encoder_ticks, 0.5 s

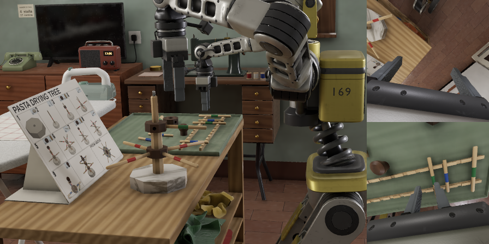R joints 105 76 -118 65 -80 79 -13, 410 -588 888, 0 1 -100, -1 -100 -1, 29. L joints 6 117 22 115 -53 101 -122, 300 345 1135, 0 0 -100, -42 91 0, 110. Torso joints 381. Base. Camera -19 1634 1391, 22 -95 -24, -98 -22 -4
3241,2913,702,2783,1138,2952,1903,29,2111,3381,2296,3356,1445,3193,656,110,381,0,0,2048

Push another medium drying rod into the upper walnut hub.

3221,2893,705,2726,1151,2944,1866,29,2111,3382,2296,3356,1445,3193,656,110,381,0,0,2048
